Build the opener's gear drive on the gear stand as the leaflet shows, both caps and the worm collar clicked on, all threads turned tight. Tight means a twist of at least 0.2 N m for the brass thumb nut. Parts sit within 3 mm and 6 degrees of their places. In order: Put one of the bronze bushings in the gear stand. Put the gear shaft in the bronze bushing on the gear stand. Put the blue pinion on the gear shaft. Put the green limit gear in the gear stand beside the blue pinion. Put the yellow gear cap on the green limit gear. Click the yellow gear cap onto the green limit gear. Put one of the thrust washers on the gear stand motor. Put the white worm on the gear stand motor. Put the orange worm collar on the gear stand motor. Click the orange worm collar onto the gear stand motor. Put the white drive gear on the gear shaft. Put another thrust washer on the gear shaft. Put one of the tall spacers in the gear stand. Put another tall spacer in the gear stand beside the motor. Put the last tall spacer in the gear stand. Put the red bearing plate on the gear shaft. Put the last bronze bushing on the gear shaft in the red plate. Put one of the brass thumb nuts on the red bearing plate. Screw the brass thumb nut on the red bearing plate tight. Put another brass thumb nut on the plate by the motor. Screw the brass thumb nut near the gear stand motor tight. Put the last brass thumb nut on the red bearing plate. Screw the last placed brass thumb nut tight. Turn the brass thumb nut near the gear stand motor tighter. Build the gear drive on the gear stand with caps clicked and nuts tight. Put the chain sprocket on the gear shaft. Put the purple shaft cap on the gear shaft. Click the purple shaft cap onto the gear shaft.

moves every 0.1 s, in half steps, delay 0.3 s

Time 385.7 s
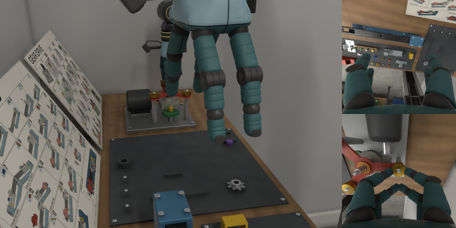C523 R498583516501600501480499598020t518482630i519518630m481505625r481495625e552475525 L508534334500600500470500595112t519566631i519434631m481434631r481566631e573490295

R497494495499500503500t500514495i499477489m500486492r500514492
Rt499500500i500501500m500499500r500499500
Rt500498500i500502500m500502500r500498500
Rt500496500i500504500m500504500r500496500
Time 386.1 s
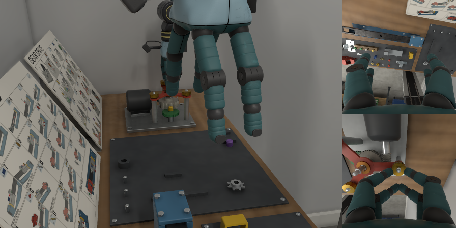C523 R498583516501600501482499598019t518482630i519517630m481505625r481495625e552475525 L508534334500600500470500595112t519566631i519434631m481434631r481566631e573490295

Rt501494500i500505500m500511502r500490502
R502498499t501493501i500505501m500514504r500487504
Rt500497501i500505501m500514504r500487504
Ri500501500m500510503r500490503
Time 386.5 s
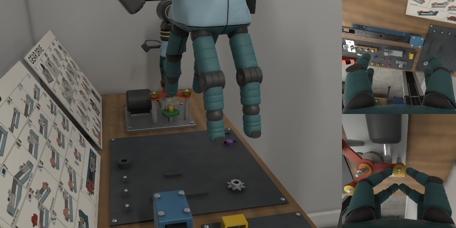C523 R497583516500600501481499598029t518478630i519523630m481509626r481490626e552475525 L508534333500600500469500595112t519566631i519434631m481434631r481566631e573490295

Rm500507502r500493502
Ri500499500
hold
Rt500499500
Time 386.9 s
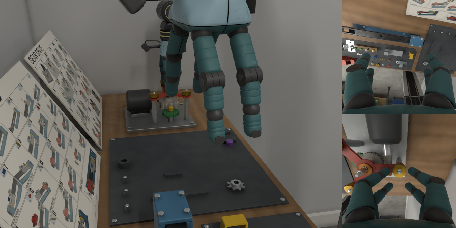C523 R497583516500600501481499598035t518475631i519526631m481523630r481477630e552475525 L508534334500600500470500595112t519566631i519434631m481434631r481566631e573490295

Rr500499500
hold
hold
hold
R503500501
R503502501
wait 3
